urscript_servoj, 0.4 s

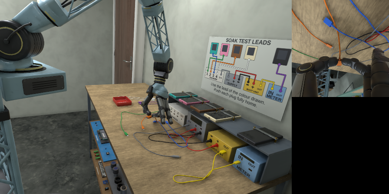R joints 40 50 23 108 141 -50 -80, 546 -263 89, -34 -8 -94, 2 -100 8, 8, tips 0 -19 158, 30 105 172, 0 13 161, -30 98 175. Torso joints 621. Base. Camera -140 -821 489, 71 63 -32, 68 -73 7
servoj([0.7021, 0.8669, 0.3966, 1.8889, 2.4543, -0.8676, -1.4006])
rq_move(241)
set_thumb([0.000, -0.019, 0.158])
set_index([0.030, 0.105, 0.172])
set_middle([0.000, 0.013, 0.161])
set_ring([-0.030, 0.098, 0.175])
set_torso([0.621])
set_base([0.000, 0.000, 0.0000])

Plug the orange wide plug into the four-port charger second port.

servoj([0.6802, 0.7909, 0.4506, 1.9876, 2.2834, -0.8549, -1.6254])
rq_move(255)
set_thumb([0.000, -0.008, 0.152])
set_index([0.030, 0.108, 0.170])
set_middle([0.000, -0.004, 0.151])
set_ring([-0.030, 0.095, 0.176])
